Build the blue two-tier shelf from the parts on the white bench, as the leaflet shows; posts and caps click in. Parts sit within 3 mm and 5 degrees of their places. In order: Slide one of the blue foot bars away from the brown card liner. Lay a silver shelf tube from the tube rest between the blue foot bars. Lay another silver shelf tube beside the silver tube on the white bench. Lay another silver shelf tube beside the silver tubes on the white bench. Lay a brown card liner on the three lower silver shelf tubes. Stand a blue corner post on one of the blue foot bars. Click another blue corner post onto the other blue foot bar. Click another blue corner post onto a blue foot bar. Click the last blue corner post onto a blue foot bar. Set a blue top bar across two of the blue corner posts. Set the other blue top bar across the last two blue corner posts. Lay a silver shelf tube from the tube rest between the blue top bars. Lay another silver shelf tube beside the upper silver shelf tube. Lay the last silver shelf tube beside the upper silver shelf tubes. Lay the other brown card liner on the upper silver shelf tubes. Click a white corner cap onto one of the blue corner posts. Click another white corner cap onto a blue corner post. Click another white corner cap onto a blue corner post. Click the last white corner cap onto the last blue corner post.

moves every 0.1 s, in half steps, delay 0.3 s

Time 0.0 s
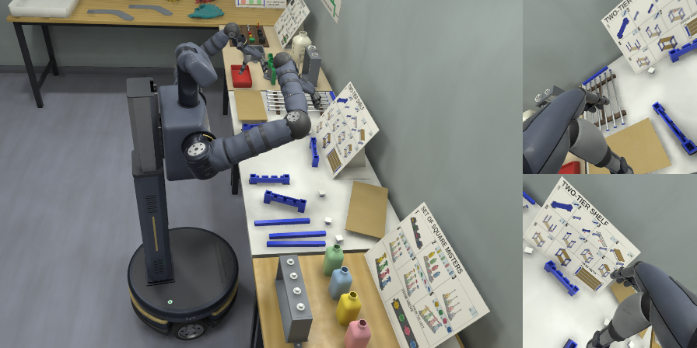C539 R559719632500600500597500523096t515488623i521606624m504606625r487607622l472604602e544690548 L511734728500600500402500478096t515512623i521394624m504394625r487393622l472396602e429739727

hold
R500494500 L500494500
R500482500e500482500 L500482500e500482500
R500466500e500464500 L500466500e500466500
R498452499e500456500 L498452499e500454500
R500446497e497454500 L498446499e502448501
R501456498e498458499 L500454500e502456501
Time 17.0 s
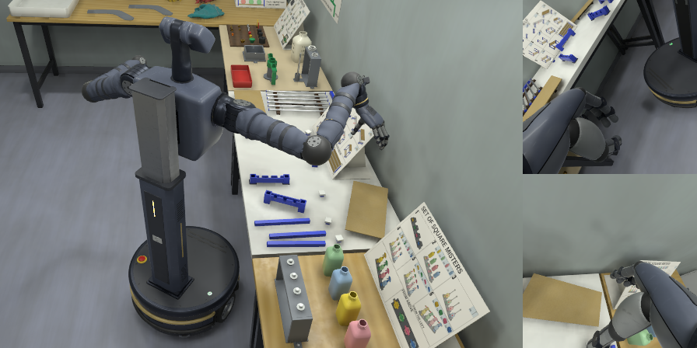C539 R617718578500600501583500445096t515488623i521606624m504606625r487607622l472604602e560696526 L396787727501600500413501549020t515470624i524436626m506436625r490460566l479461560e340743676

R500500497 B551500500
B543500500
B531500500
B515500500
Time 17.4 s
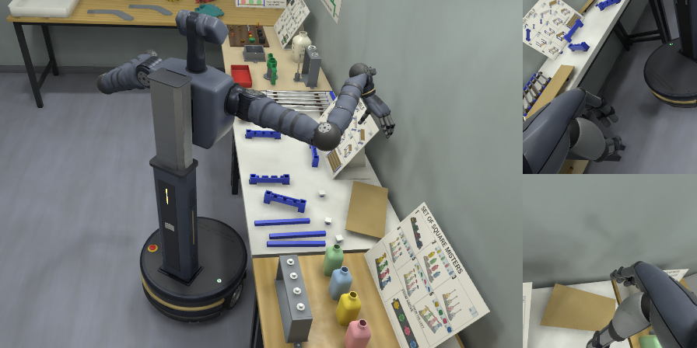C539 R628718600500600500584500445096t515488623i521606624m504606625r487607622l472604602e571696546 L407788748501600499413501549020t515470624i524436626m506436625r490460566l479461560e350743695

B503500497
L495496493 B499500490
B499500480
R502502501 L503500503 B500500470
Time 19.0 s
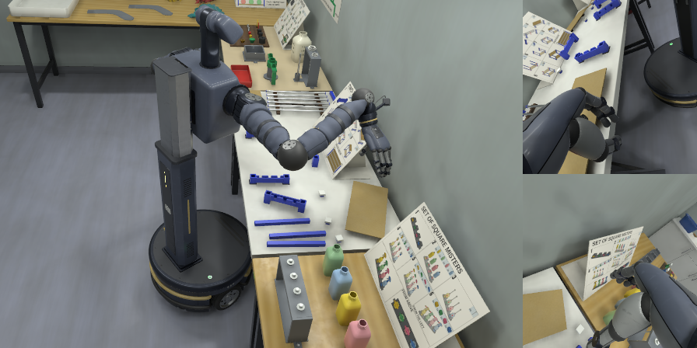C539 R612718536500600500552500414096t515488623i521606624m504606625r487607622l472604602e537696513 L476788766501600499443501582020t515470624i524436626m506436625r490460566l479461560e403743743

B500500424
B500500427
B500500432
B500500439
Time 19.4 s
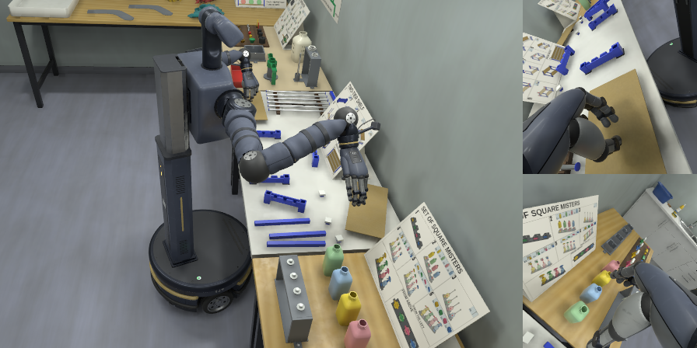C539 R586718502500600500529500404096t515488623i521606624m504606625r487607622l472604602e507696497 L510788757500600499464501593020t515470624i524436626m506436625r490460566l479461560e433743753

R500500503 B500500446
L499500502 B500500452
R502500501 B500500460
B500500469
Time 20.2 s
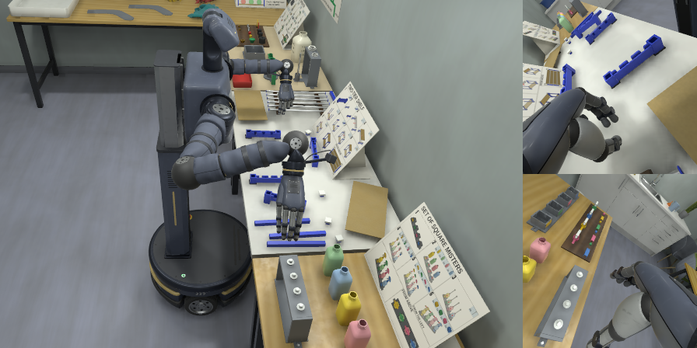C539 R540719467500600500496500400096t515488623i521606624m504606625r487607622l472604602e463696488 L551788733500600499496501600020t515470624i524436626m506436625r490460566l479461560e477743754

hold
hold
L514498515
L529496534497500500500
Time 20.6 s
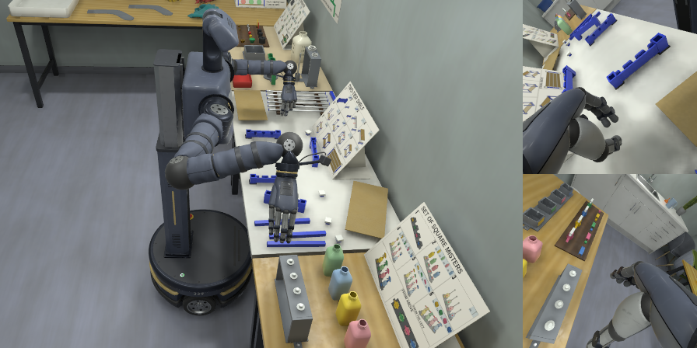C539 R535718465500600500494500400096t515488623i521606624m504606625r487607622l472604602e460696488 L554788731500600499500501600020t515470624i524436626m506436625r490460566l479461560e480743754

L549490551496500499500
L562484563498498499500
L569478566501496498500
L569476564504494501500
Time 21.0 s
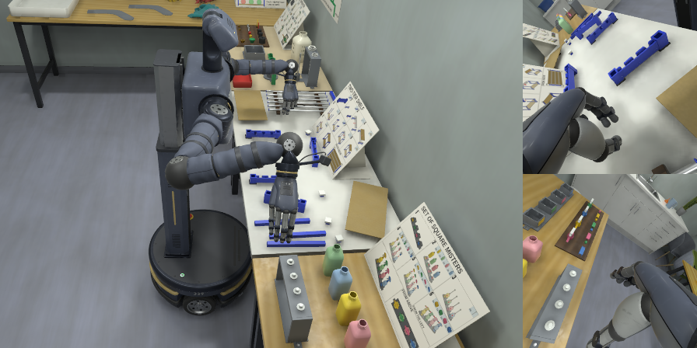C539 R535718465500600500494500400096t515488623i521606624m504606625r487607622l472604602e460696488 L556788733500600498499502600020t515470624i524436626m506436625r490460566l479461560e484743753

L563484555507494501500
R498500499 L552500543
L533516526
L515526510503500500500
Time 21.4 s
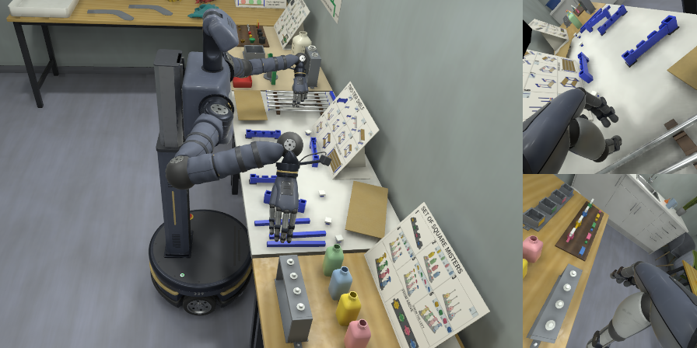C539 R535718465500600500494500400096t515488623i521606624m504606625r487607622l472604602e460696488 L571784748500600497496503600020t515470624i524436626m506436625r490460566l479461560e501741749

L505518504
hold
L500500500
hold
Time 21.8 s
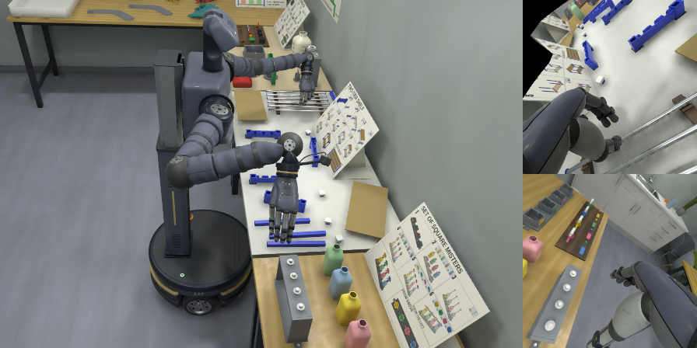C539 R535718465500600500494500400096t515488623i521606624m504606625r487607622l472604602e460696488 L579786755500600499495501600020t515470624i524436626m506436625r490460566l479461560e513738745

L500502500
L500516500
L500530500
L500540500
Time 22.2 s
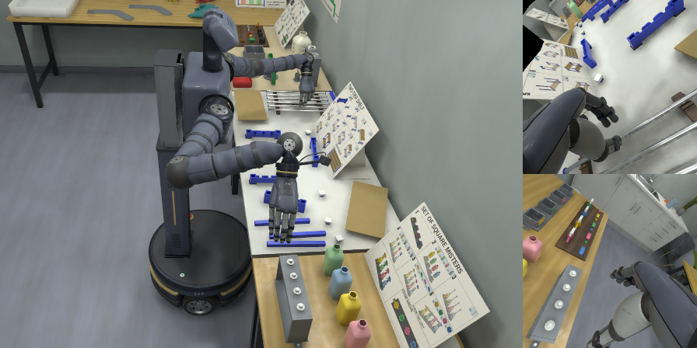C539 R535718465500600500494500400096t515488623i521606624m504606625r487607622l472604602e460696488 L579787755500600500495500600020t515470624i524436626m506436625r490460566l479461560e513738745

R502500501 L499542502500498500500
L499534502
L500524500
L501512498
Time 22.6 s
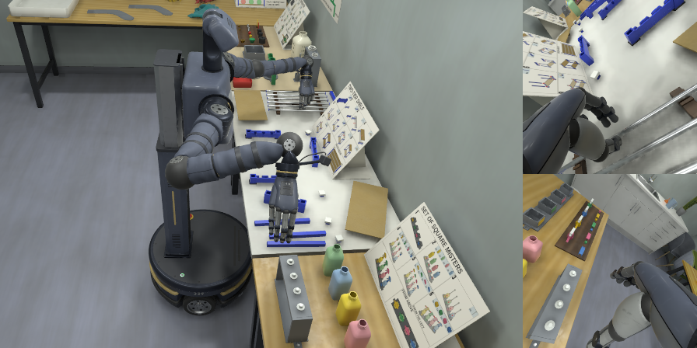C539 R535718465500600500494500400096t515488623i521606624m504606625r487607622l472604602e460696488 L579791755500600500495500600020t515470624i524436626m506436625r490460566l479461560e514739744

hold
hold
Lt500497500i500505500m500504500
R498500499 Lt500496500i500506500m500505500
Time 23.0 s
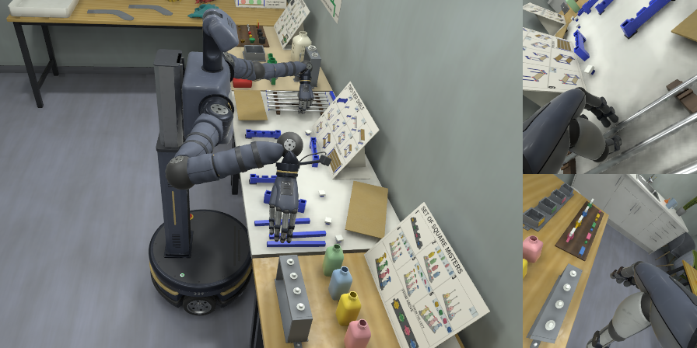C539 R535718465500600500494500400096t515488623i521606624m504606625r487607622l472604602e460696488 L579798755500600500494500600020t515470624i524436626m506436625r490460566l479461560e515741743

L500500500i500506499m500505500
Lt500497500i500506499m500505500
Lt500497500i500505500m500505500
Lt500497500i500502500m500505500
Lt500502500i499499500m500503500
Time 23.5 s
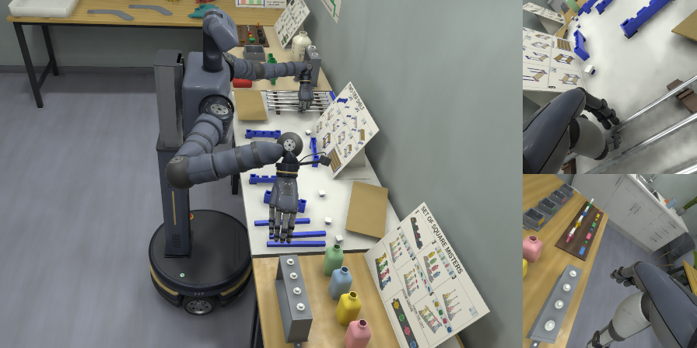C539 R535718465500600500494500400096t515488623i521606624m504606625r487607622l472604602e460696488 L579798755500600500494500600011t515467624i524441625m506440625r490460566l479461560e515741743

Lt500496499i499502499m500502499r500500499l500500499
L500498500r500500497l500500498
L500486500t500494499i500503500l500500497
L500472500r500500497
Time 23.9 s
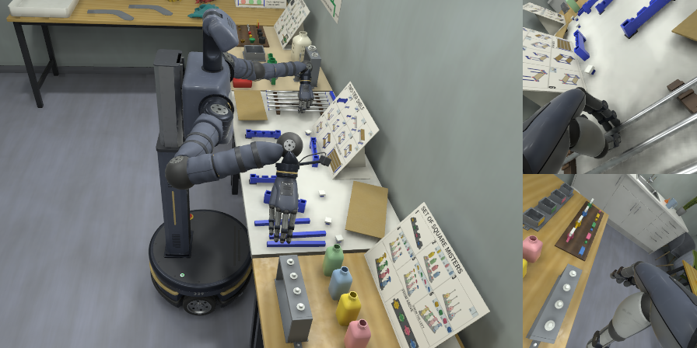C539 R535719465500600500494500400096t515488623i521606624m504606625r487607622l472604602e460696488 L579798755500600500494500600008t515467624i524444626m506444626r490460566l479461560e515741743

L500458500i499503499r500499498l500499498
L500450500r500499498
L499456502t501496499l500499499
L500470500
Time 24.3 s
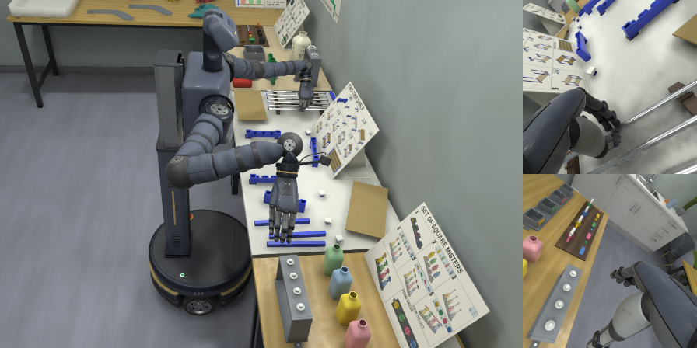C539 R535718465500600500494500400096t515488623i521606624m504606625r487607622l472604602e460696488 L579795755500600500494500600007t515466624i524444626m507444626r490460563l479461557e514740743

L500486500
hold
hold
hold
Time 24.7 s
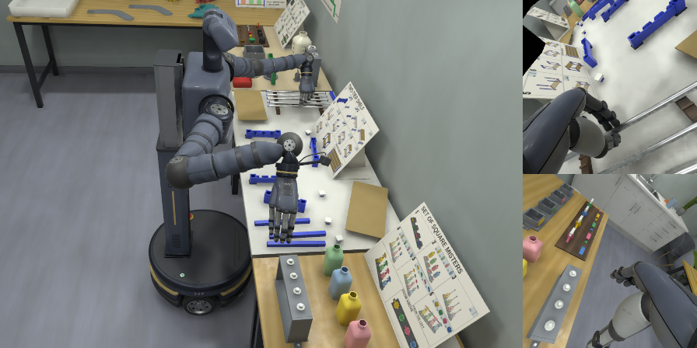C539 R535718465500600500494500400096t515488623i521606624m504606625r487607622l472604602e460696488 L579786755500600500494500600007t515466624i524444625m507444626r490459561l478460555e513738745

Le495486509
Le493476517
Le493474517
Le495474514
Le497474513
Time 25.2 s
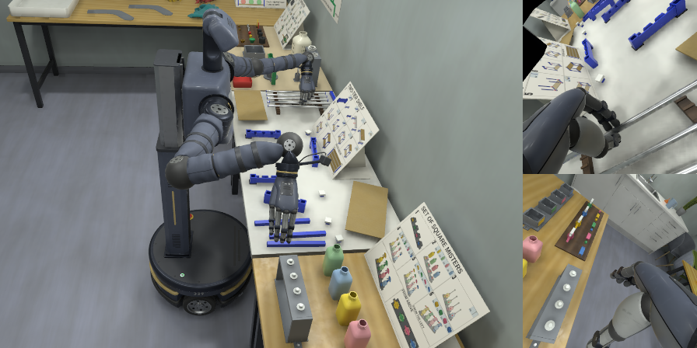C539 R535718465500600500494500400096t515488623i521606624m504606625r487607622l472604602e460696488 L579786755500600500494500600007t515466624i524444625m507444626r490459561l478459555e512737746

Le498474511
R502500501 Le496474510
Le499474510
Le498474509
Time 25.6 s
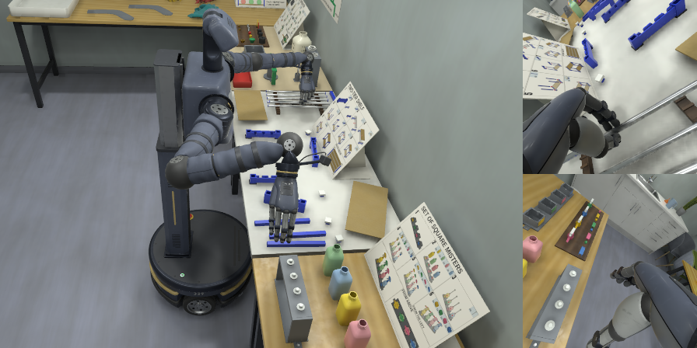C539 R535718465500600500494500400096t515488623i521606624m504606625r487607622l472604602e460696488 L579786755500600500494500600007t515466624i524444625m507444626r490459561l478459555e511731749

Le499476507
Le500476506
Le502476504
Le503476503
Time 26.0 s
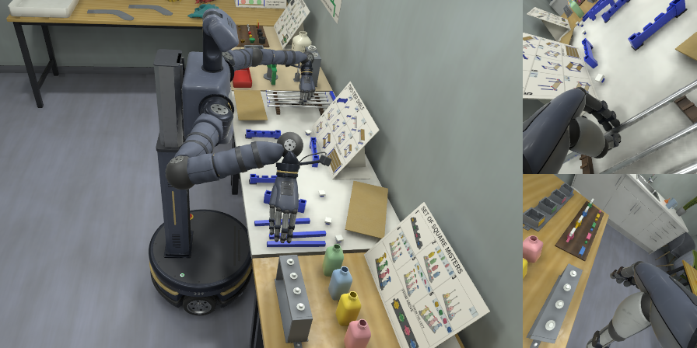C539 R535719465500600500494500400096t515488623i521606624m504606625r487607622l472604602e460696488 L579786755500600500494500600007t515466624i524444625m507444626r490459561l478459555e511725752

R498500499 Le506476502
Le509476502
Le504478501
L500498500e503478500
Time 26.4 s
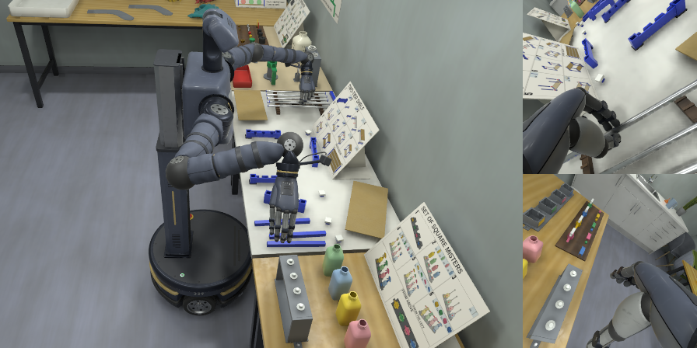C539 R535718465500600500494500400096t515488623i521606624m504606625r487607622l472604602e460696488 L579786755500600500494500600007t515466624i524444625m507444626r490459561l478459555e511720753

Le508480499
hold
Le503492500
hold
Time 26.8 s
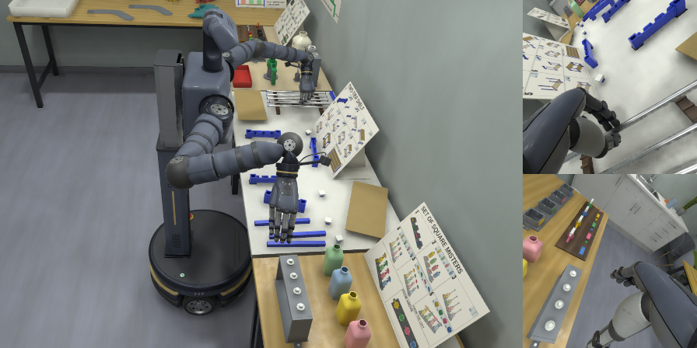C539 R535718465500600500494500400096t515488623i521606624m504606625r487607622l472604602e460696488 L579786755500600500494500600007t515466624i524444625m507444626r490459561l478459555e513715753

hold
hold
L500478500500504497500
L498452499497510495500
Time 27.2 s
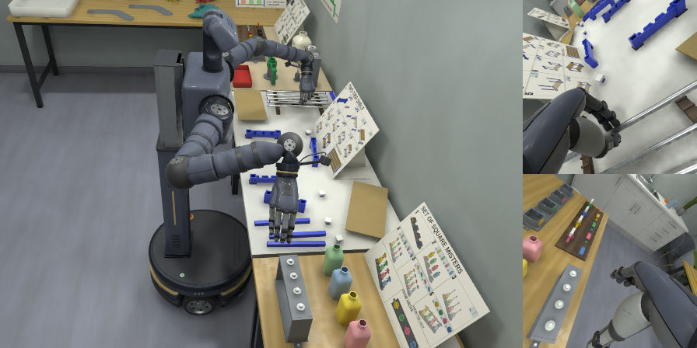C539 R535718465500600500494500400096t515488623i521606624m504606625r487607622l472604602e460696488 L579786755500600500494500600007t515466624i524444625m507444626r490459561l478459555e513713753

L495424496492516493500
L492406491491520492500
L489400479489524491500e481462513
L484404467491528489500
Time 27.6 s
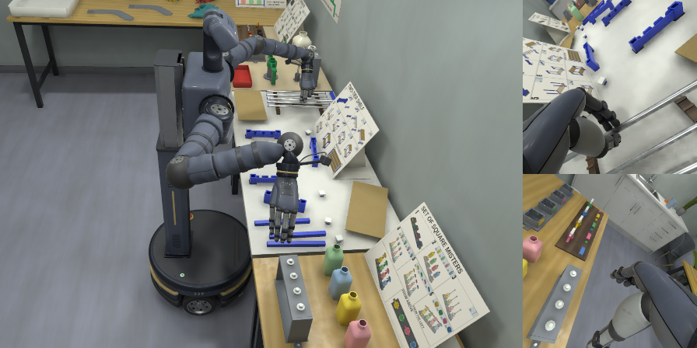C539 R535718465500600500494500400096t515488623i521606624m504606625r487607622l472604602e460696488 L579781755502600499498501600007t515466624i524444625m507444626r490459561l478459555e512711754

L477416450491532489500
L470432434491532489500
L465458419492534488500
L462482410495534488500
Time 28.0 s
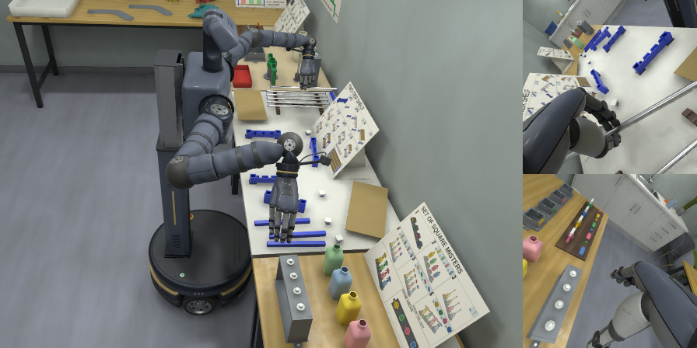C539 R535718465500600500494500400096t515488623i521606624m504606625r487607622l472604602e460696488 L577762751508599492513507599007t515466624i524444625m507444626r490459561l478459555e507704756

L462502408496534489500
L462516408498534490500e486502504
L463526406499536492500e500500500
L464530407502536491500e508498497
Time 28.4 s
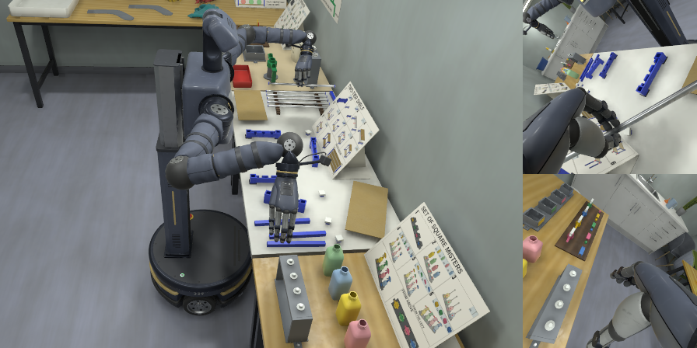C539 R535718465500600500494500400096t515488623i521606624m504606625r487607622l472604602e460696488 L570749733515598484542509590007t515466624i524444625m507444626r490459561l478459555e499702759

L466534409505534494500
L466534409507534495500
L467536407508536497500
L469536408510536498500
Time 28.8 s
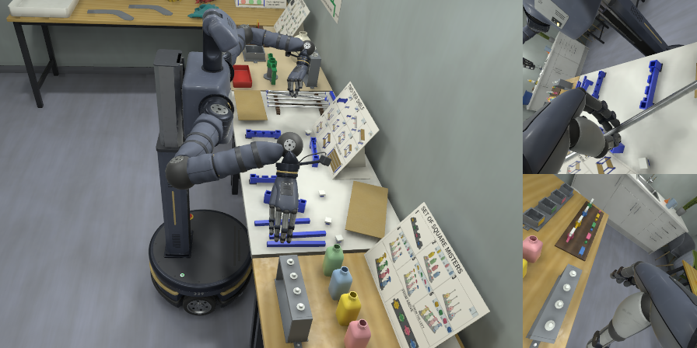C539 R535718465500600500494500400096t515488623i521606624m504606625r487607622l472604602e460696488 L563753715517597480562505578007t515466624i524444625m507444626r490459561l478459555e498702760

L469538408511534499500
L467538407513532501500e577504461
L467540407513532503500e585502449
L469542408514532505500e589506435
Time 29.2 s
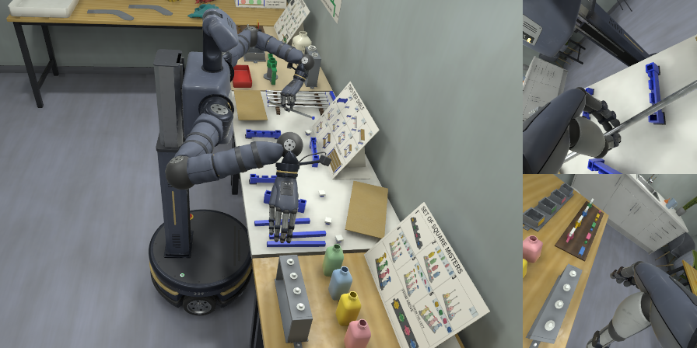C539 R535718465500600500494500400096t515488623i521606624m504606625r487607622l472604602e460696488 L554762692515597483583497556007t515466624i524444625m507444626r490459561l478459555e508704756

L469546408515530508500e590516425
Re500500500 L470552413513528509500e586526411
L474560424512524508500e574530410
L479566436510520506500i500502500
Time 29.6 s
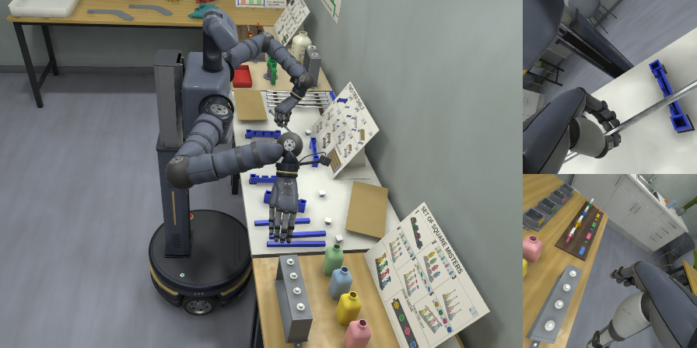C539 R535718465500600500494500400096t515488623i521606624m504606625r487607622l472604602e460696488 L547771672509599491594494533007t515466624i524444625m507444626r490459561l478459555e526705744

L486558461509514505500
R499498502 L495540482505510504500
L498520496
hold
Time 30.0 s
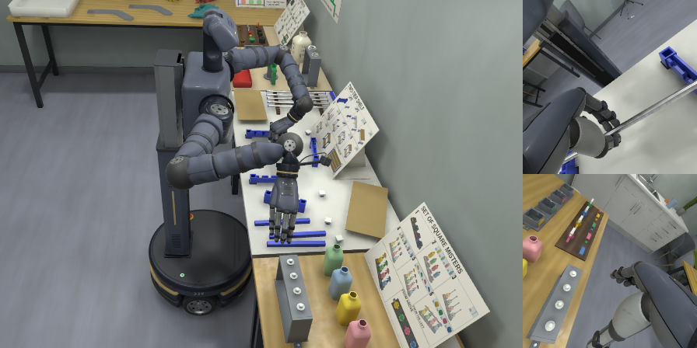C539 R535719465500600500494500400096t515488623i521606624m504606625r487607622l472604602e460696488 L541785655502600500599498514007t515466624i524444626m507444626r490459561l478459555e543711725

hold
L500500500
hold
L500500500503500500500
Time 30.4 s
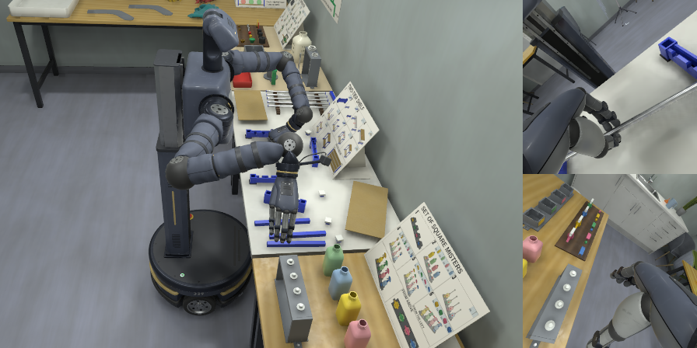C539 R535718465500600500494500400096t515488623i521606624m504606625r487607622l472604602e460696488 L540790652500600502600500509007t515466624i524444626m507444626r490459561l478459555e545715720

L498502499506500500500
L500504497506500500500
L500504497504500501500
L498512499
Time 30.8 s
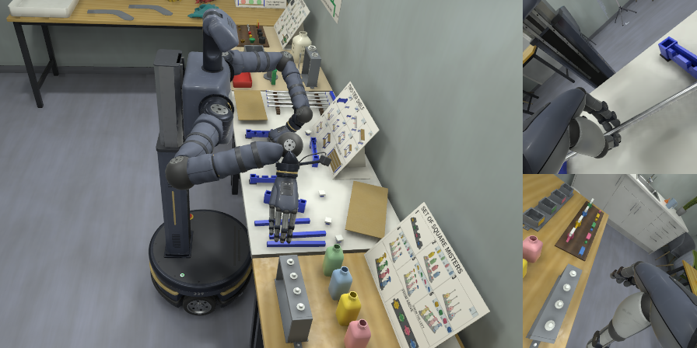C539 R535718465500600500494500400096t515488623i521606624m504606625r487607622l472604602e460696488 L540790653500600502600500509007t515466624i524444626m507444626r490459561l478459555e546715720

L499522502
L499526502
R502500501 L500524500
L500514500
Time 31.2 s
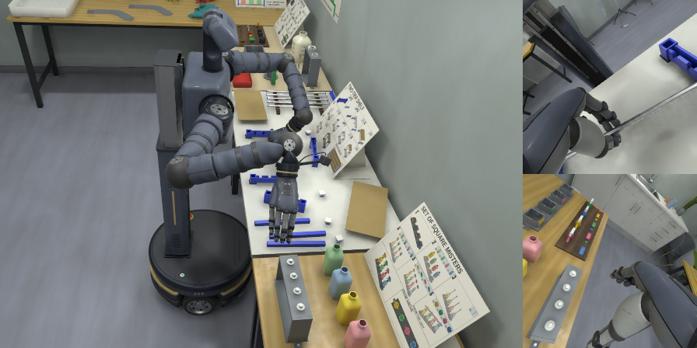C539 R535718465500600500494500400096t515488623i521606624m504606625r487607622l472604602e460696488 L540791652500600506600500509007t515466624i524444626m507444626r490459561l478459555e547716718

R500500500
L500500500501500498500
R497500500
hold
